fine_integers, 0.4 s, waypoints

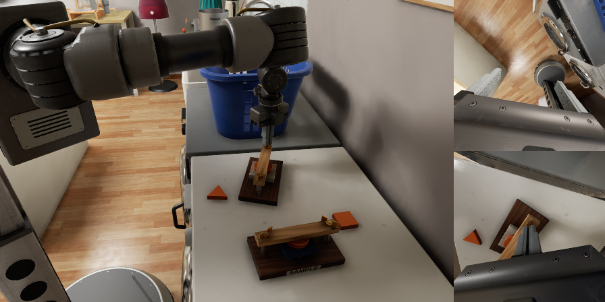R 581 -275 952, 0 0 -100, 99 -15 0, 2. L 445 480 1266, 0 0 -100, 0 -100 0, 110. Base. Camera -47 -789 1450, 56 62 -55, 74 -67 -1
58117,-27535,95215,23851,20405,44,227,44489,48036,126572,31410,0,-8,11000,0,0,0

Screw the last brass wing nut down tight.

58063,-27462,95200,30516,7492,10,3,44474,48035,126592,31414,2,-3,11000,10,0,1
